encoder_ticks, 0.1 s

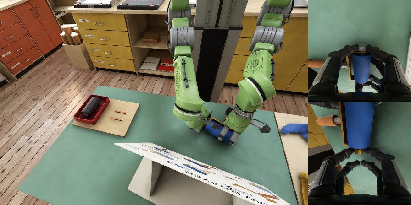R joints -10 7 64 14 74 -139 94, 457 -47 29, -44 27 -85, 76 -39 -52, 20, tips 19 -19 147, 18 17 147, -18 10 143, -18 -7 143. L joints -17 -9 74 32 140 119 -55, 511 65 34, 0 0 -100, 84 -54 0, 15, tips 19 22 146, 18 -9 146, -18 -39 146, -18 36 146. Torso joints 688. Base. Camera 884 -123 603, -65 -20 -73, -21 97 -8
1938,2130,2777,2207,2895,463,3113,20,19,-19,147,18,17,147,-18,10,143,-18,-7,143,1853,1943,2886,2412,3639,3398,1417,15,19,22,146,18,-9,146,-18,-39,146,-18,36,146,688,0,0,2048

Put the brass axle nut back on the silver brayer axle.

1867,1919,2893,2411,2710,554,3111,27,19,-23,146,18,21,147,-18,17,145,-18,-17,145,1853,1944,2885,2411,3639,3397,1416,0,19,8,141,18,11,136,-18,-21,143,-18,15,142,688,0,0,2048
